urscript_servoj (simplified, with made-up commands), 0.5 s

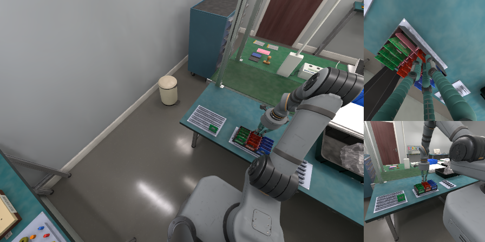R joints -9 7 43 110 -8 31 83, 574 31 839, 0 0 -100, 100 0 0, 13. Torso joints 765. Base. Camera -2 207 1585, 45 30 -84, 56 -83 0
servoj([-0.1495, 0.1291, 0.7567, 1.9197, -0.1364, 0.5382, 1.4564])
rq_move(229)
set_torso([0.765])
set_base([0.000, 0.000, 0.0000])

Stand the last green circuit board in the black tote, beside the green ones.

servoj([-0.2079, 0.1140, 0.6378, 1.9683, -0.1610, 0.6209, 1.5101])
rq_move(211)
